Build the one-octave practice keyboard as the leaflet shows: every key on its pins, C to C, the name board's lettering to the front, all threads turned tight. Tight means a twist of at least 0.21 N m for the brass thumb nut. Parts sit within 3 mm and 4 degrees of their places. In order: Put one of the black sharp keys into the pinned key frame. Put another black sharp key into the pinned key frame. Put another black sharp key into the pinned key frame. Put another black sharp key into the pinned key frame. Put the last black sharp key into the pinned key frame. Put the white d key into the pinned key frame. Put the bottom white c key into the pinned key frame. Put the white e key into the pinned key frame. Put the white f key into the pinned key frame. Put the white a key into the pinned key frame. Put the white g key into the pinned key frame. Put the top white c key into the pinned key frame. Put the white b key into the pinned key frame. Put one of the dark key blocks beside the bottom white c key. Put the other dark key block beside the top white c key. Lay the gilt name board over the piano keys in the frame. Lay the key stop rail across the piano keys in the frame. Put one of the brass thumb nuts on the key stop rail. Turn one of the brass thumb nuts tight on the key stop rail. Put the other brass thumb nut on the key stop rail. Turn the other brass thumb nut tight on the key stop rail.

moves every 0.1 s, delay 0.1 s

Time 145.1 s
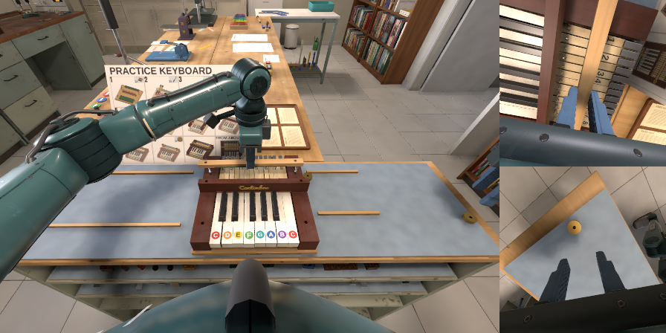C545 R634601320499600499461499408039e633538247 L500597347500600500499500600017e437553308 E500545

R515539499
R505529500
R501518500
R499509500
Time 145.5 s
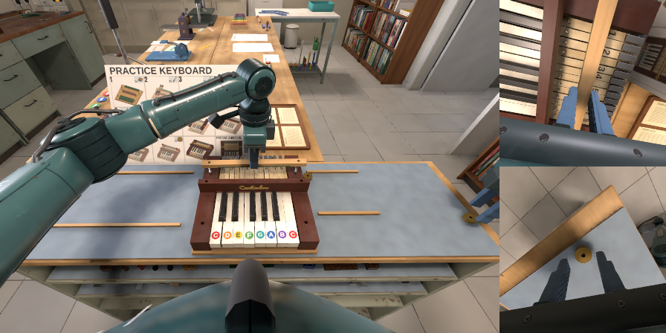C545 R638614320500600499460499408039e632540248 L501597347500600500499500600017e437553308 E500545

hold
hold
hold
R500502500 L499501500500500501500
R499505500 L499503500500500502500
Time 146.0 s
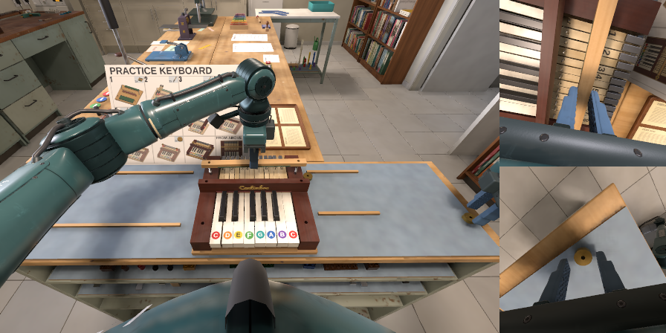C545 R638614320500600499460499408039e632540248 L501597347500600500499500600017e437553308 E500545

R499507500e499497503 L499505500e502500501
R500509500 L500505500
R500508501 L500505500
R500509500 L500505500
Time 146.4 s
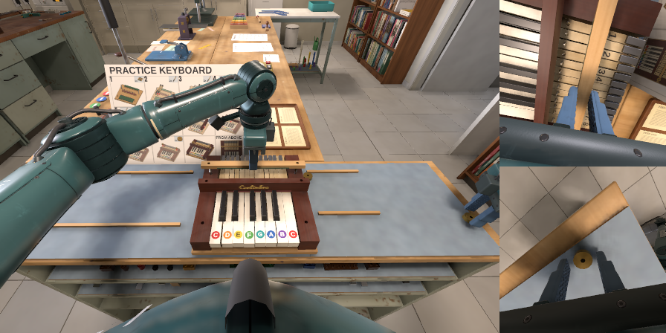C545 R638617320500600499460499408039e632539250 L501598347498600500499500600017e438553308 E500545

R500506500
hold
hold
R500500500500500500461 L500500500
hold
